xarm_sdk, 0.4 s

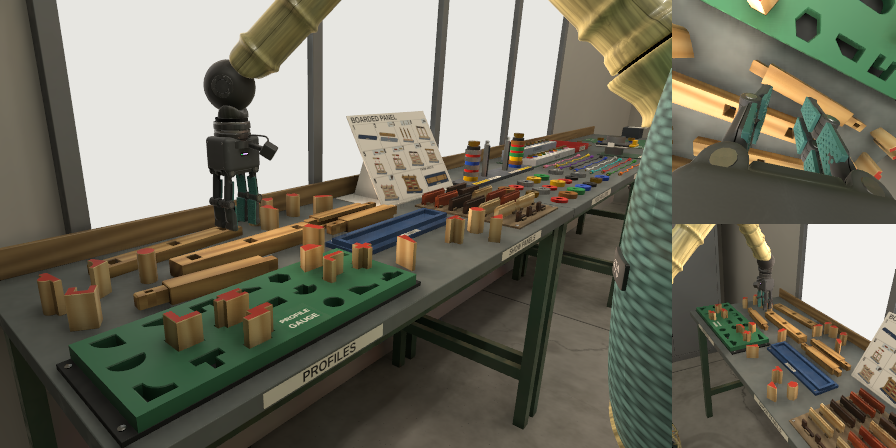R 786 -166 116, 0 0 -100, 23 97 0, 41. Base. Camera 300 518 354, 37 -88 -29, -92 -39 1
arm.set_servo_cartesian([786.4, -165.9, 116.0, 179.8, -0.3, 166.9])
arm.set_gripper_position(311)
base.move(0.0, 0.0, 0.0)

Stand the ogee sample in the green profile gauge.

arm.set_servo_cartesian([825.4, -275.0, 109.8, 179.9, 0.1, 170.0])
